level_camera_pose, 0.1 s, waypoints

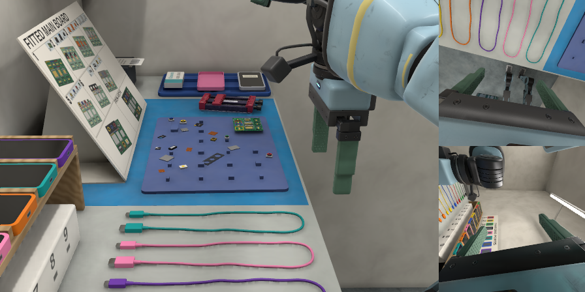R 71 35 730, -20 -16 -97, 28 -96 10, 110. L 146 284 576, 0 100 0, -4 0 100, 110. Base. Camera 426, 0 41 91, 100 0 0
R518509432480484403528404510110 L537571394500600500496500600110 B500500500

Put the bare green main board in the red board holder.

R499515443445491417476407526110
